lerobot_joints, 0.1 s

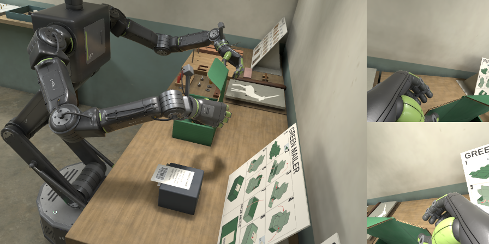R joints 55 45 -36 80 96 -52 35, 623 -194 1026, 2 87 -49, 100 -3 0, 25, tips 15 27 125, 21 67 125, 4 68 125, -12 67 122, -28 70 109. L joints 55 35 -30 73 88 -59 31, 639 162 1018, -3 -87 -50, -100 3 2, 28, tips 15 -25 124, 21 -68 125, 4 -67 125, -12 -66 122, -28 -72 110. Torso joints 383. Base. Camera 666 -1060 1507, -14 83 -54, 97 23 10
{"right_j1.pos": 54.7, "right_j2.pos": 45.2, "right_j3.pos": -36.1, "right_j4.pos": 79.7, "right_j5.pos": 95.6, "right_j6.pos": -51.8, "right_j7.pos": 34.6, "right_grip.pos": 26, "right_thumb_x.pos": 14.8, "right_thumb_y.pos": 27.2, "right_thumb_z.pos": 124.6, "right_index_x.pos": 21.1, "right_index_y.pos": 66.7, "right_index_z.pos": 125.5, "right_middle_x.pos": 3.9, "right_middle_y.pos": 68.2, "right_middle_z.pos": 124.9, "right_ring_x.pos": -12.3, "right_ring_y.pos": 67.3, "right_ring_z.pos": 121.7, "right_little_x.pos": -27.9, "right_little_y.pos": 69.7, "right_little_z.pos": 109.4, "left_j1.pos": 54.9, "left_j2.pos": 35.0, "left_j3.pos": -29.6, "left_j4.pos": 73.4, "left_j5.pos": 88.3, "left_j6.pos": -59.1, "left_j7.pos": 31.5, "left_grip.pos": 29, "left_thumb_x.pos": 15.3, "left_thumb_y.pos": -24.5, "left_thumb_z.pos": 124.2, "left_index_x.pos": 20.9, "left_index_y.pos": -68.4, "left_index_z.pos": 125.0, "left_middle_x.pos": 3.6, "left_middle_y.pos": -66.7, "left_middle_z.pos": 125.0, "left_ring_x.pos": -12.2, "left_ring_y.pos": -65.9, "left_ring_z.pos": 122.0, "left_little_x.pos": -27.5, "left_little_y.pos": -72.1, "left_little_z.pos": 109.6, "t1.pos": 383.3, "forward.pos": 0.0, "left.pos": 0.0, "turn_left.pos": 0.0}

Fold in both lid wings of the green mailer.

{"right_j1.pos": 54.3, "right_j2.pos": 43.5, "right_j3.pos": -37.3, "right_j4.pos": 80.3, "right_j5.pos": 93.4, "right_j6.pos": -49.9, "right_j7.pos": 36.2, "right_grip.pos": 17, "right_thumb_x.pos": 14.8, "right_thumb_y.pos": 32.2, "right_thumb_z.pos": 124.6, "right_index_x.pos": 21.1, "right_index_y.pos": 61.8, "right_index_z.pos": 125.5, "right_middle_x.pos": 3.9, "right_middle_y.pos": 64.2, "right_middle_z.pos": 124.9, "right_ring_x.pos": -12.3, "right_ring_y.pos": 62.3, "right_ring_z.pos": 121.7, "right_little_x.pos": -27.9, "right_little_y.pos": 64.3, "right_little_z.pos": 109.4, "left_j1.pos": 53.8, "left_j2.pos": 34.0, "left_j3.pos": -30.4, "left_j4.pos": 75.0, "left_j5.pos": 86.3, "left_j6.pos": -57.0, "left_j7.pos": 33.5, "left_grip.pos": 22, "left_thumb_x.pos": 15.3, "left_thumb_y.pos": -28.0, "left_thumb_z.pos": 124.3, "left_index_x.pos": 20.9, "left_index_y.pos": -64.5, "left_index_z.pos": 125.0, "left_middle_x.pos": 3.7, "left_middle_y.pos": -61.8, "left_middle_z.pos": 125.1, "left_ring_x.pos": -12.2, "left_ring_y.pos": -59.9, "left_ring_z.pos": 122.0, "left_little_x.pos": -27.5, "left_little_y.pos": -67.8, "left_little_z.pos": 109.6, "t1.pos": 383.3, "forward.pos": 0.1, "left.pos": 0.0, "turn_left.pos": 0.0}
